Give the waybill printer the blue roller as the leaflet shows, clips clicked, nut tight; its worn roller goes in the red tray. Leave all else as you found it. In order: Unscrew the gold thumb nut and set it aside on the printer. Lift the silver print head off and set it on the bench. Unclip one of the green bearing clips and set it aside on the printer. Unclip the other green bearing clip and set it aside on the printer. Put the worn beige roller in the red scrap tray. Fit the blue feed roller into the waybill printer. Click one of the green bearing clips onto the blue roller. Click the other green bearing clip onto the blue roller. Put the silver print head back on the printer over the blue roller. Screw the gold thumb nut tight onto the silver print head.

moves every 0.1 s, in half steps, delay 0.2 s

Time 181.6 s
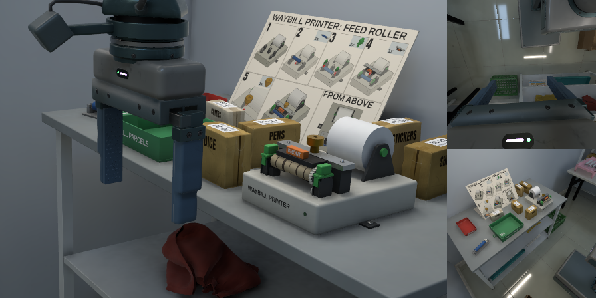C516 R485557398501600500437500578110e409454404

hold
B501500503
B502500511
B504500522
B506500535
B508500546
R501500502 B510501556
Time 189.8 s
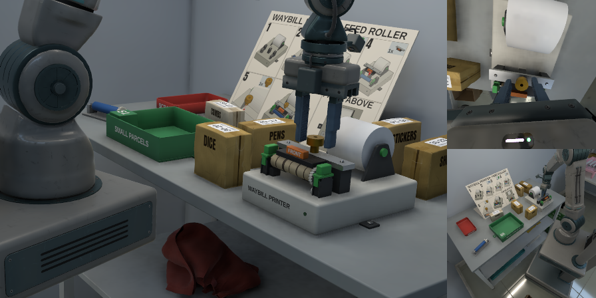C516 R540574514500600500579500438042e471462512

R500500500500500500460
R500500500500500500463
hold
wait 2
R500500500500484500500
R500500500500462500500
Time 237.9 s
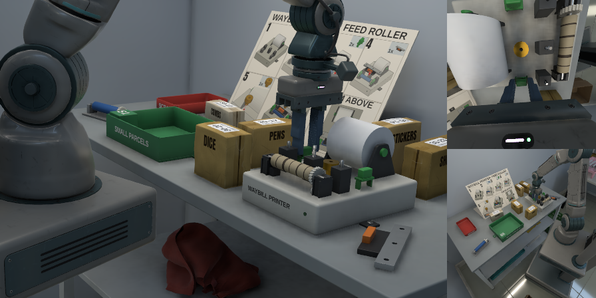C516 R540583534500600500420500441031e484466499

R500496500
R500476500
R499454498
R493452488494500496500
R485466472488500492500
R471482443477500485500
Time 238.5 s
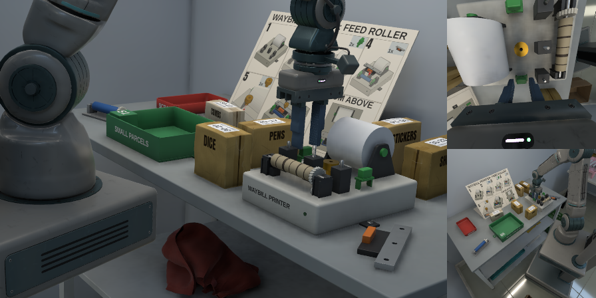C516 R540579534500600500420500441031e481465499

R459492422470500478503
R455498419467500476500
R462504431473500481500
R478522455482500488500
R489540477489500494500
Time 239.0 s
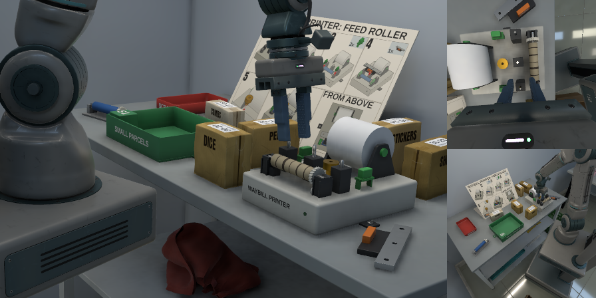C516 R532574520515597481420500441034e466459500

R495542493
R499532498
R499518498
R500510500500500500466
R501504502
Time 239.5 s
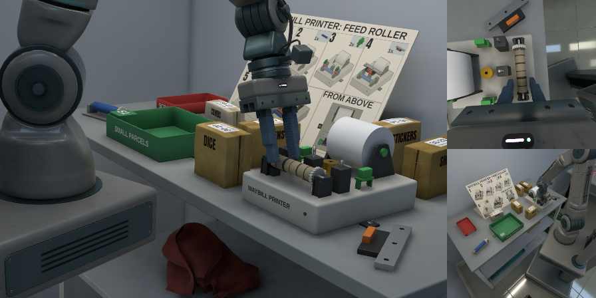C516 R529582514520594472420500441034e468459502

hold
hold
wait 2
R501488502
R501472502
R500446500
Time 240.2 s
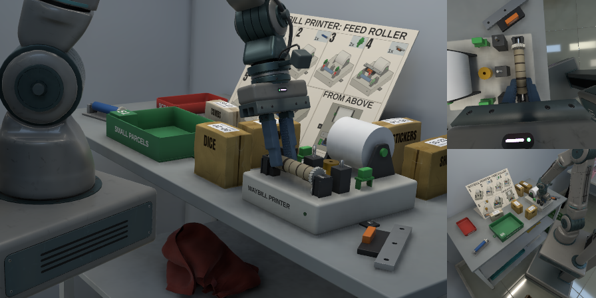C516 R529583514520594472420500441020e469460503

R498428501
R495422515503496501500
R490430536503490503500
R482454569504482505500
R473480596505474507500
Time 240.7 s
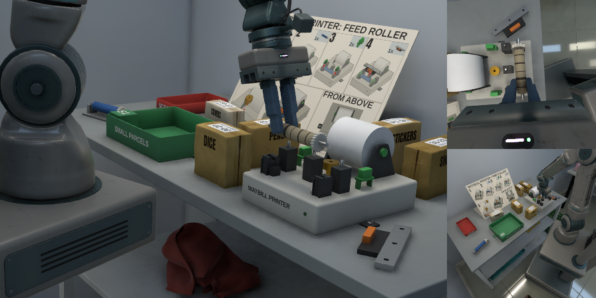C516 R528568516520594474421500439020e458457501

R467496618507468508500
R464500628507466508500
R463500630509466505500
R463502630509466505500
R463502630510466505500
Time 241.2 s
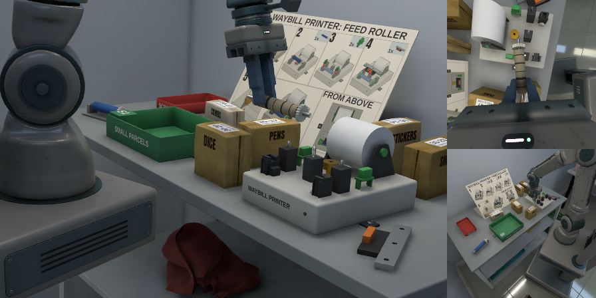C516 R520564542520596483438500421020e455456503

R461500631510464503500e539512528
R461500631510464503500
R463500630509464501500
R464500632509464501500
R464500632508464499500
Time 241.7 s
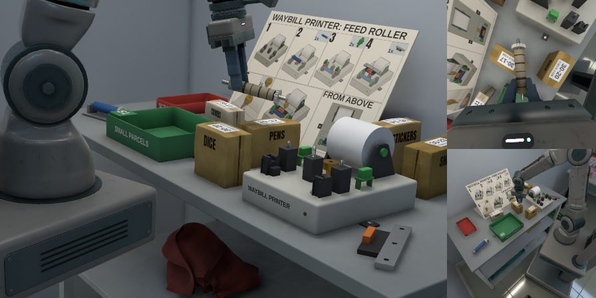C516 R510564576520598497465504406020e463459511

R463500630508466499500
R463500630510466498500
R463500630509466496500
R465498630509464494500
R463500630510464494500
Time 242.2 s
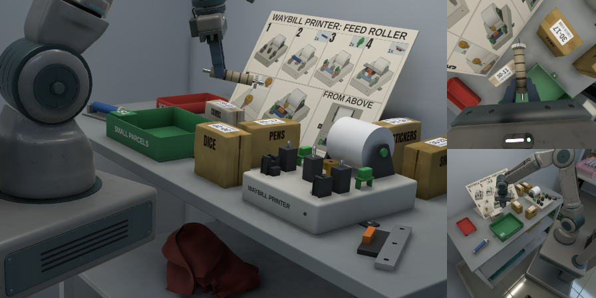C516 R501564609520597510495511401020e473466525

R463498630510464494500
R463498630510466492500
R465498630510466492500
R465500630510466492500
R465500630509466490500
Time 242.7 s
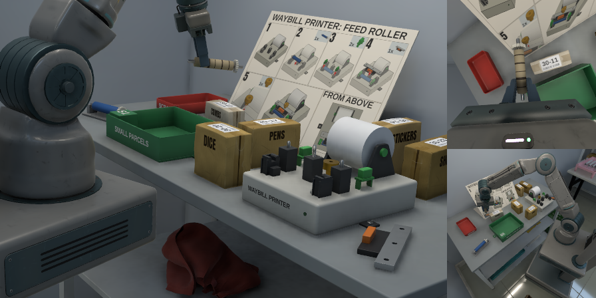C516 R491564642520595523526517405020e478478543

R464502628508466488500
R466508621510468487500
R475530596509476490500
R485552566506484493500
R494560535505490496500
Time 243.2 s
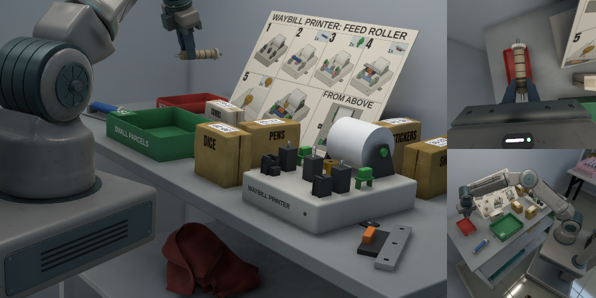C516 R481565674519592535554520418020e475495564

R499552513
R501532502
hold
hold
hold
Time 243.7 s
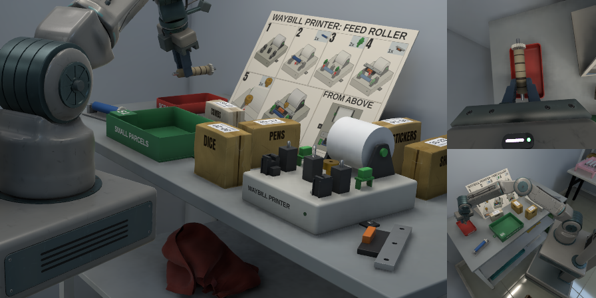C516 R480577681519590539559521422020e473505572

hold
hold
R499522498
R497548499e507520508
R496574500499500498500
R497580499
